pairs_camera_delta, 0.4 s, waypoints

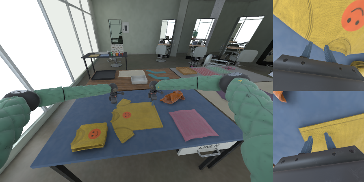R 161 122 950, 0 83 55, 12 55 -83, 40. L -209 148 912, 0 83 55, 12 55 -83, 40. Base. Head -7 33. Camera 1479, 0 -83 -55

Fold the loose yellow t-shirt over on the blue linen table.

R: position x=+5 y=+29 z=+19 | L: position x=+0 y=+30 z=+18 | base forward=+0 left=+0 turn_left=+0.0
